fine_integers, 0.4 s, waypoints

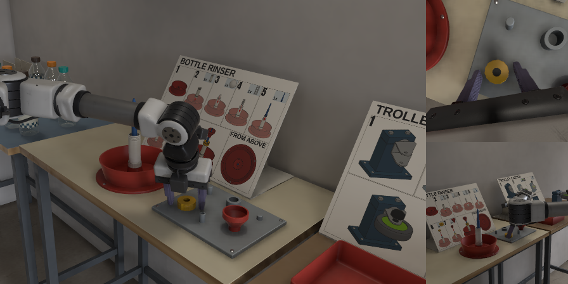R 694 188 826, 22 30 -93, 80 -60 0, 60. Base. Camera 372 -564 1287, 42 83 -36, 90 -43 5
69414,18833,82615,-26231,-13016,-5014,5964,0,0,0

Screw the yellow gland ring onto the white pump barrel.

69404,18820,82623,-26231,-13011,-5025,2964,1,0,0
